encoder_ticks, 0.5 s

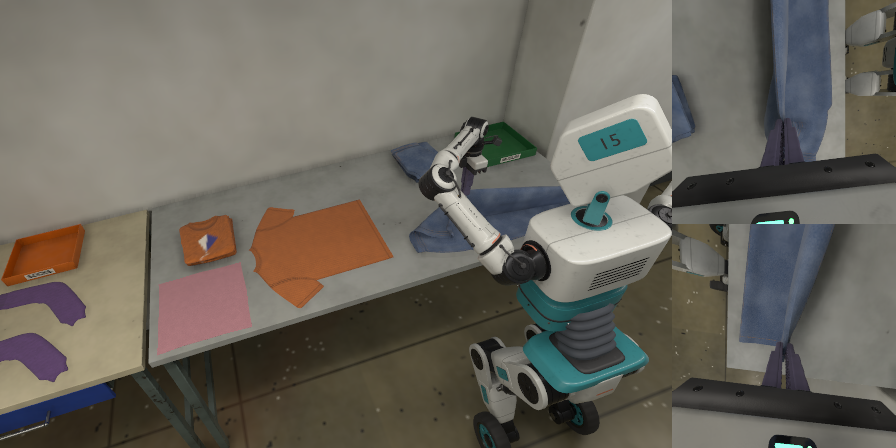R joints 111 66 -95 105 -78 101 -51, 425 -344 890, 0 1 -100, 100 1 0, 7. L joints 127 26 -109 86 123 -92 145, 472 131 966, 0 0 -100, -100 -1 0, 3. Torso joints 212. Base. Camera -563 867 1936, 72 -17 -67, -29 -95 -8
3311,2801,963,3239,1161,3196,1467,7,3496,2349,803,3022,3444,1002,3693,3,212,0,0,2048

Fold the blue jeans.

3306,2824,960,3278,1155,3188,1482,4,3535,2401,797,3164,3459,1036,3769,5,212,0,0,2048
